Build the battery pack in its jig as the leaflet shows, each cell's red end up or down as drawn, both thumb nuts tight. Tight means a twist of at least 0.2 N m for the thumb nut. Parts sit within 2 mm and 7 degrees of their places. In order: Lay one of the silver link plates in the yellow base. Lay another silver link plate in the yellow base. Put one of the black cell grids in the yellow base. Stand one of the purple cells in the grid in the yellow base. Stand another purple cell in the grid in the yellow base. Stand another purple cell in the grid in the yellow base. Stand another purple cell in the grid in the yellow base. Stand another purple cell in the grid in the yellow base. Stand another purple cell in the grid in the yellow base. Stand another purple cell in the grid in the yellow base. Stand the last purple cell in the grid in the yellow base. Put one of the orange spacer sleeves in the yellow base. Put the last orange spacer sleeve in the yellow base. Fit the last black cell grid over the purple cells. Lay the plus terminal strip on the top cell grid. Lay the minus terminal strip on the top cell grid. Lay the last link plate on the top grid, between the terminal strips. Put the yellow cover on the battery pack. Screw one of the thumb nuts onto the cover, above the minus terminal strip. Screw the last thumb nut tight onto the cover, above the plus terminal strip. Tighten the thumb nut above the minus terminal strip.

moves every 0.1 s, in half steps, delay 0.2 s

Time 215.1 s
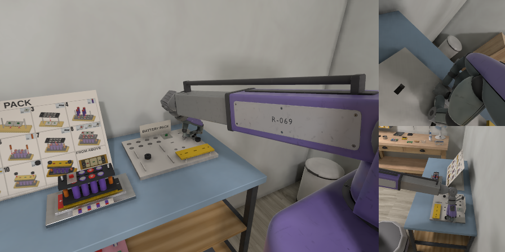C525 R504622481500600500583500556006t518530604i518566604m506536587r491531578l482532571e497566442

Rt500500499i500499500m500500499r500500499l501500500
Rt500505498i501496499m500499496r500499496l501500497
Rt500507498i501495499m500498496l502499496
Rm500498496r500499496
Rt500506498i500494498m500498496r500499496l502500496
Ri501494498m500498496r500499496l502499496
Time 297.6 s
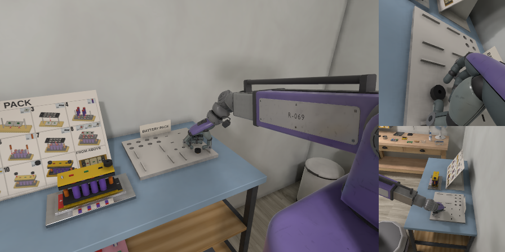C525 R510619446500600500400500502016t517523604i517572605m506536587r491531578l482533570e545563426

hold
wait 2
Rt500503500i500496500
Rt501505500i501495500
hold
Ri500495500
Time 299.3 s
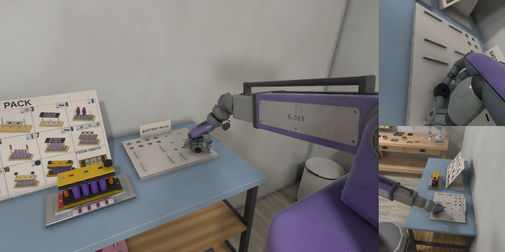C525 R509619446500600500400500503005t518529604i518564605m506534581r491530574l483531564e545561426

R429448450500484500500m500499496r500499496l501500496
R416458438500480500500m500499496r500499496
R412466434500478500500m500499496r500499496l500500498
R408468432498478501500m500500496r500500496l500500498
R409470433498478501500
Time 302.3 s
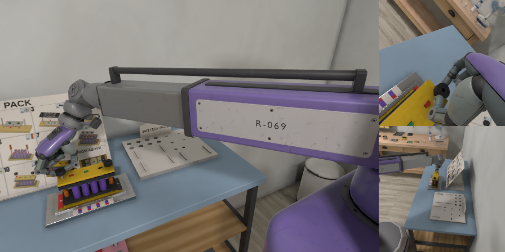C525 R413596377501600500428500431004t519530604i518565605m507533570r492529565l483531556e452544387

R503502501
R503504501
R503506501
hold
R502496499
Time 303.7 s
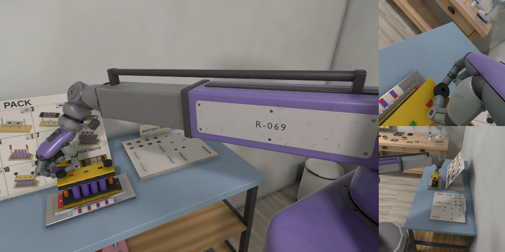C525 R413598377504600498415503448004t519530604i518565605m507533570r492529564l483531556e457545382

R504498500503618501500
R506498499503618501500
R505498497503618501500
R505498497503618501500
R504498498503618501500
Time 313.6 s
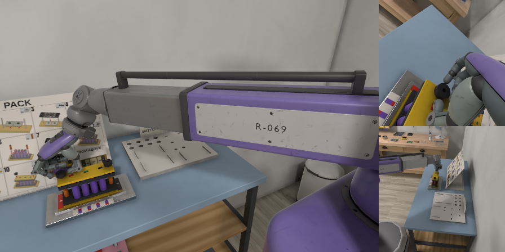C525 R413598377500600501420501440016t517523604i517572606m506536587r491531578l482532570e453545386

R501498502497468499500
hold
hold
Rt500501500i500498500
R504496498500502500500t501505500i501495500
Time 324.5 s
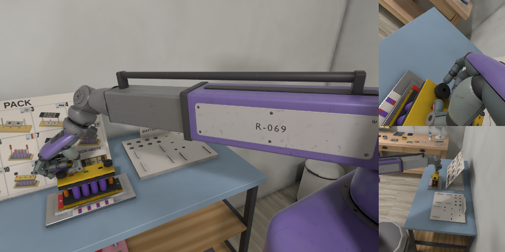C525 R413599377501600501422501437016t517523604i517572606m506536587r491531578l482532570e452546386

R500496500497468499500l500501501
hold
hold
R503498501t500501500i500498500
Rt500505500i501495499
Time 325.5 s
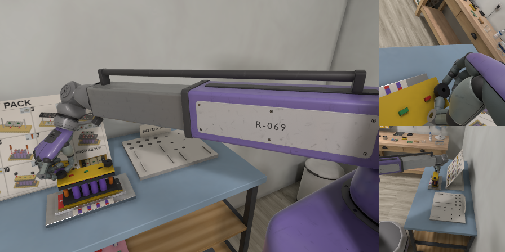C525 R413599377501600500451500413008t517528604i518567605m506536587r491531578l482532570e445546391

R505498502500592500500t501504498i501494497m500499497r500499496l501499498
R507496501501608502500t501508497i502489495m500498496l502499496
R506496499503610501500t501509497i502490495m500498496r501499496
R506496499503612501500t501510496i502488494m500498496r501499496l502500496
R506496499503610501500m500498496r500499496l501499496
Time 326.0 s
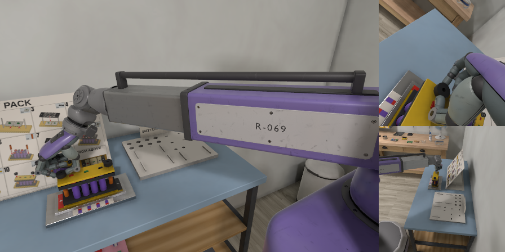C525 R413599377502600499404501472005t517530603i518565604m506534583r491530575l483531567e461546378

R506496499504610503500t501510496m500499496r500499496
R505498497504610503500m500499496r500499496l501499496
R505498497504612503500m500499496r500499496l501500496
R505498497503610501500m500499496r500499496
R505496497504610500500m500499496r500499496l500500498
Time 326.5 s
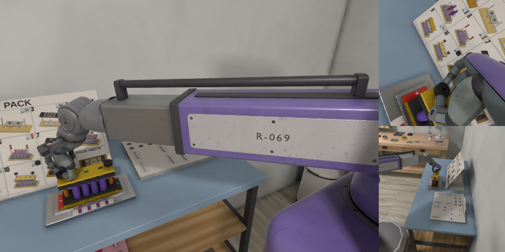C525 R414599377501600498423502564003t518531603i518565605m507532577r492529570l484530561e462545355

R504496495504612498500m500499496r500499496l500500498
R503498496504612498500
R503498496502612499500m500500497r500500497l500501499
R503498496502612499500
R501498497501610497500
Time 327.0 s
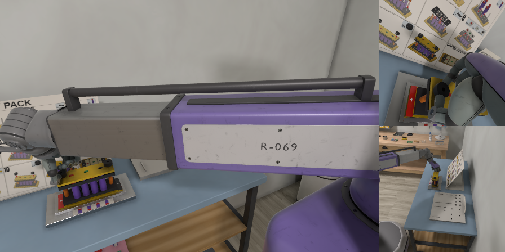C525 R414599376499600499511501599003t518531604i518565605m507531572r492528566l483530557e440546344

R501498497501610497500m500501499r500501498
R501498497501604497500
R501496497500566496500
R502496499498526496500
R504496498499504498500
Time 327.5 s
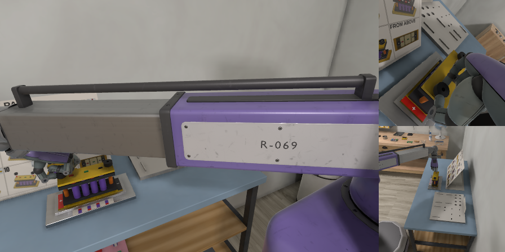C525 R414599376500600500583500555003t518530604i518565605m507532570r492529564l483531557e418546351

hold
Rt500508497i502491496
Rt500503499i501497499
Rt500499500i500501500r500499500
R503498501500498500500r500499500
R503498501500490500500t500499500r500500499
R503498501501454502500t500499500i500501500r500501500
R505498502501416502500t500496501i500503500
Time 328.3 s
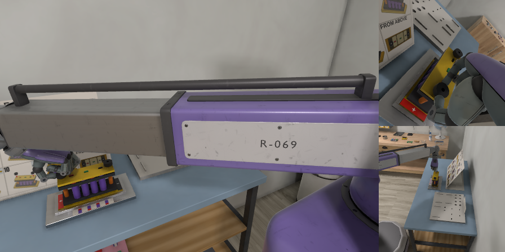C525 R414599375501600500583500556005t518529604i518566605m507532570r492528565l483531557e418546352

R505498502500394500500t499493501i499506500m500501505r500500503l500500504
R504498503500388500500m500502510r499501505
R504498503501388502500t499498499i499503500m500502511r499501505l500500509
R504496503499388503500m500503510r499501504l500500505
R502496504499386503500m500502507r500501503l500500506
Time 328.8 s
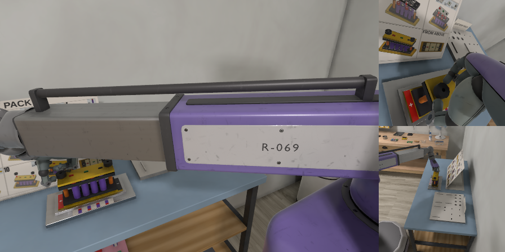C525 R415599376501600499520501598015t518523605i517572605m507533577r492529569l483531560e440546344

R502498504499388503500m500501503r500501503l500500505
R501498502500388504500m500501503r500501503
R500498504500388504500r499501503
R500496504500390504500r499501503l500501502
R500496504497390504500
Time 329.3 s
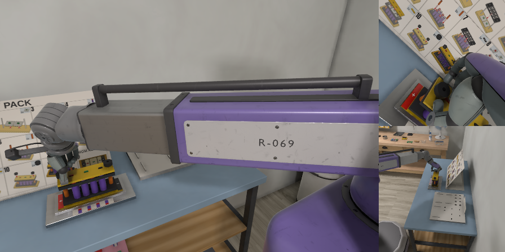C525 R414599376502600500428502570016t517523604i517572605m507536585r492531575l482531568e461546355

R497496504497390504500l500501502
R496496502497388504500l500501502
R496496502496386502500
R498494501496386502500
R498496501496388502500
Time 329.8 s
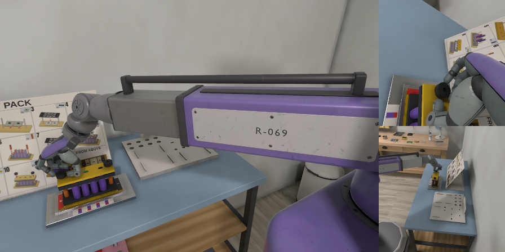C525 R414599377501600501405502469016t517523604i517572605m507536587r491532578l481532570e461546377

R499496498496388502500
R499498498497388499500
R499498498497396499500
R500496500497432499500
hold
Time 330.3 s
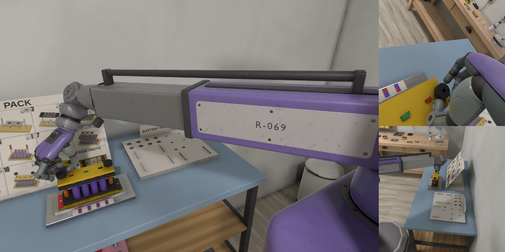C525 R413599376500600501465501406016t517523604i517572605m507536587r491532578l481532570e439546392

hold
R502498499
Rt500502500i500498500
Rt500505500i500495500
R502498499
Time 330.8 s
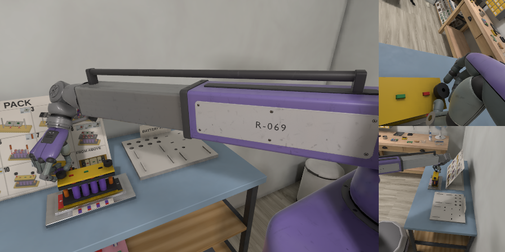C525 R413599376500600500484500401016t517524604i517572605m507536587r491532578l481532570e436546393

R502498499502502499500i501495500
R502498499502504499500t500502500i501495499
R502498499500516500500t500502500i501495499
R503498501500532500500t500498500i501495499
R504498503501566502500t500502498i500497498m500500499r500499499l501500500
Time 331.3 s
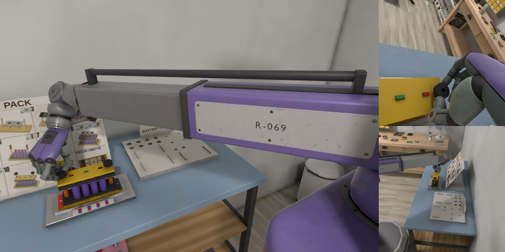C525 R413599376501600500479500402007t517528604i518565605m507536587r491532578l481532570e437546392

R505498504501598502500t501506497i501493496m500498496r501499496l502500497
R506496503501618502500t502511496i502490495l502499496
R507496501501620502500i502490495m500498496r500499496
R509496500501620502500t501511496i502488494m500498496r500499496l502499496
R509498500501620502500m500498496r500499496l502500496
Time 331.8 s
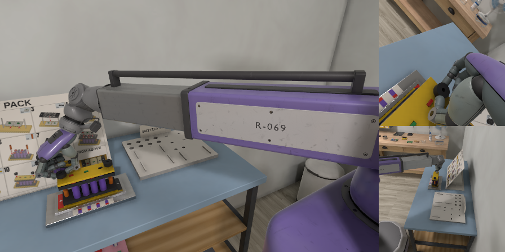C525 R413599377502600500414501450005t518529604i519564605m507534583r492531575l483531567e457546383

R508498498503616501500m500499496r500499496l501500496
R508496498504610503500m500499496r500499496l501499496
R505498497504610503500m500499496r500499496l500499496
R505498497503614501500m500499496r500499496l500500497
R504498495503616501500t501510495m500499496r500499496
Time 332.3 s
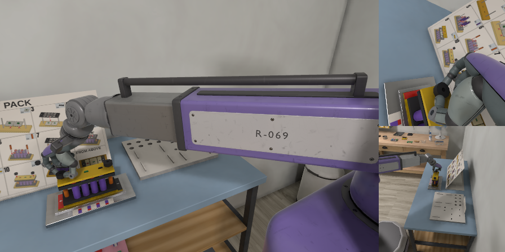C525 R414599377501600498417502556003t518530604i518564605m507532576r492529569l484530560e464545359

R504498495504618500500m500500496r500500496l500501499
R504498495504620500500
R502498495504622498500m500501498r500500496l500501499
R500498496503620496500
R500498496503620496500
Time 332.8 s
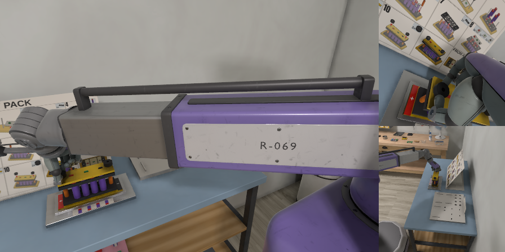C525 R415599376499600499508501600003t518530604i518564605m507532571r492529565l483531557e445546344

R500498496501618497500
R500498496501618497500
R499496498501588497500
R502496499500540496500
hold
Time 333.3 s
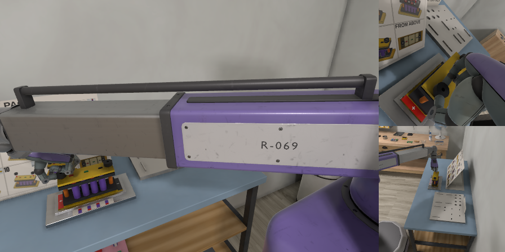C525 R414599375499600500582501558003t518530604i518564605m507532571r492529564l483531556e419546351

R502496499499502498500
hold
Rt500510496i502488494m500500499
Rt500504498i501495498r500500499
Rt500499500i500501500m500500501r500500499
R502498499500498500500m500500501r499500500
R502498499500496500500t500499500r499500500
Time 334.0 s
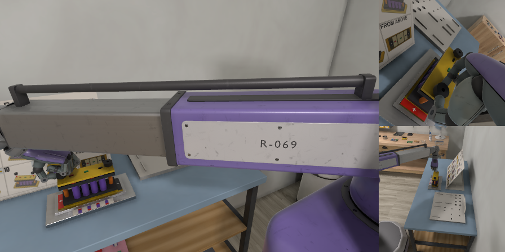C525 R414599375500600500584500554005t518530604i518566606m507532571r492529564l483531556e417546352

R503498501500464500500t500499500i500500499r500500499
R505498502500418500500t500497500i500501500r501500500
R506498503501386502500t500494501i499506500m500500502r500500502l500500502
R506496503501378502500t499495500i499507500m500502508r500499505l500500506
R504498503501374502500i499505500m500502511r499501509l500500509
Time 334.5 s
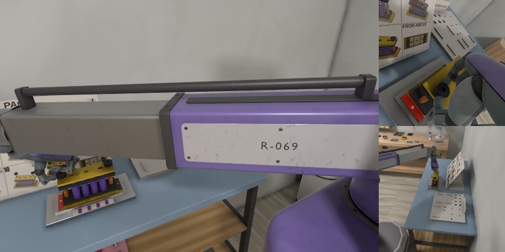C525 R414599376500600499540501592011t518525605i517570606m507532572r492529566l483531557e429546345

R504498503501374502500i500501500m499502511l500500506
R502498504501374502500m499502508l500500506
R502498504499376503500i500499500r500501503l500500505
R502496504499380503500r500501503
R500496504498384505500m500501502l500501502
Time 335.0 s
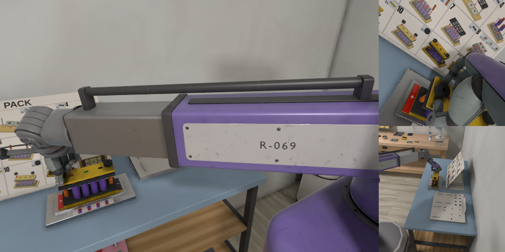C525 R414599376502600499444502583016t517523604i517573606m506535585r492530575l482531567e456546349

R500496504498388505500m500501501r500501502l500501502
R499496503497388504500
R497496504499386503500l500501502
R496496502497382504500
R498496501496380502500
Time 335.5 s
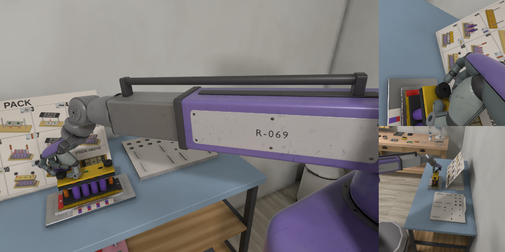C525 R414599377502600501400502496016t517523604i517572606m506536586r492531578l482532570e464546371

R498496501496378500500
R497498499496376500500
R499498498496374500500
R501496497497394499500
R502496499497438499500
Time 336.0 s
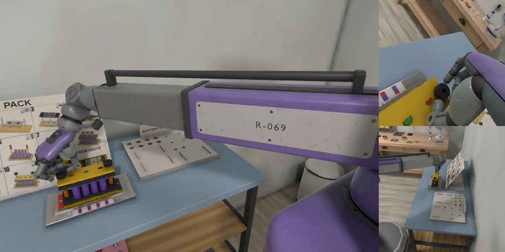C525 R413599376500600501466501406016t517523604i517572606m506536586r492531578l482532570e444546391

hold
hold
hold
Rt500503500i500497500
R501498502502502499500t501505500i501495500
Ri501495500
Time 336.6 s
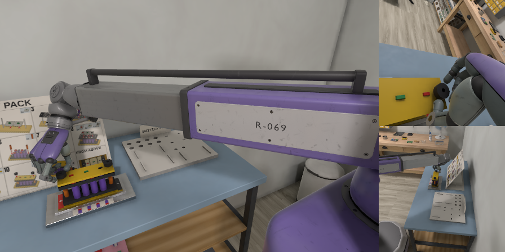C525 R413599376500600500483500402016t517523604i517572606m506536586r492531578l482532570e436546393

R502496499500504500500i501495499
R502496499500516500500t500502499i501495499
R503498501500534500500i501495499
R505498502500566500500t500502500i499500500
R506498503501598502500t500500499i500498499
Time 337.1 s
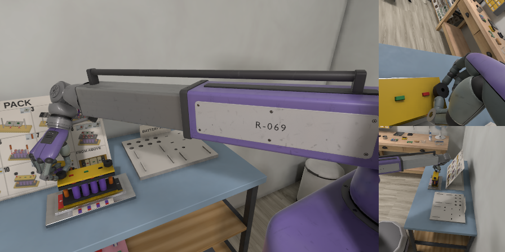C525 R412599376501600500474501403008t518528604i518566605m506536586r492531578l482532570e439546392

R506498503501614502500t501505498i501494497m500499497r500499497l501500498
R505498502501620502500t501509496i502489494m500498496r500499496l502499496
R507498501501620502500t501510496i502488494m500498496r500499496
R507498501501620502500t501511496i502488494m500498496r500499496l502499496
R506498499503618501500m501498496r500499496l501499496
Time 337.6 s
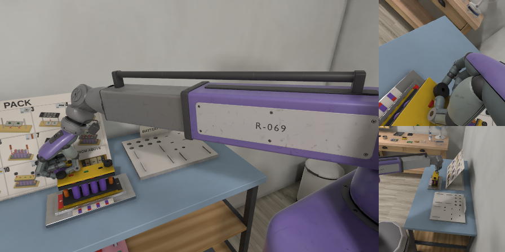C525 R413599377502600499405501470005t518529603i518564604m506535583r492530575l483531567e460546378

R508498498504614503500m501499496r500499496l501499496
R507498496504614503500m500499496r500499496l501499496
R504498495503612501500m500499496r500499496l501500497
R504498495504614500500m500499496r500499496l500500497
R503498496504618500500m500499496r500499496
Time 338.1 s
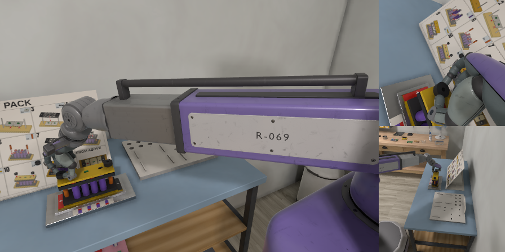C525 R414599377501600498419502558004t518530604i519565605m507533578r492529571l484530561e461546355

R503498496504622498500m500499496r500499496l500500498
R503498496504618498500
R501498497504594498500m500500497r500500497l500501499
R501498497504566498500
R501498497503546496500
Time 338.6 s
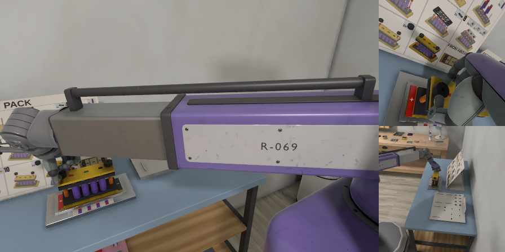C525 R415599376499600499514501599003t518530604i519564605m507531572r492528566l483530557e440546344

R502498499501540497500
R502498499499540498500i502487493m500501499r500501498
R502498499499542498500
R501498497499564498500
R501498497502592499500
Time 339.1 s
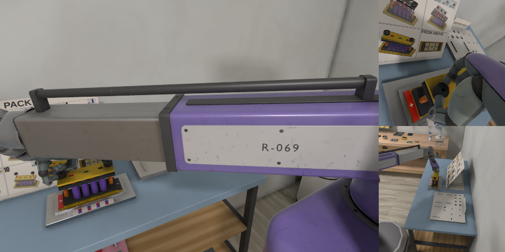C525 R414599376500600499548501588004t519530604i518564605m507532570r492528565l483531557e429546345

R499498498502574499500
R500498500501534497500
R502498499499508498500
hold
Rt499509497i502489495
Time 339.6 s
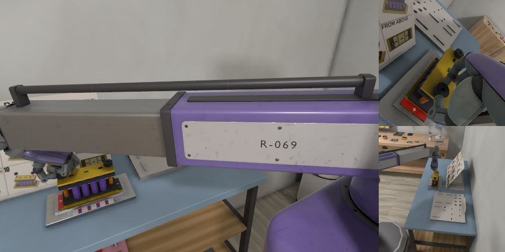C525 R414599375500600500584500554004t519530604i518564605m507533570r492529564l483531557e417546352

Rt500504498i501495498
R502498499500498500500t500499500i500501500r500499500
Rr500499500
R503498501500496500500r500500499
R503498501500462500500t500498500i500501500r500501500
R504498503500420500500t500497501i500502500
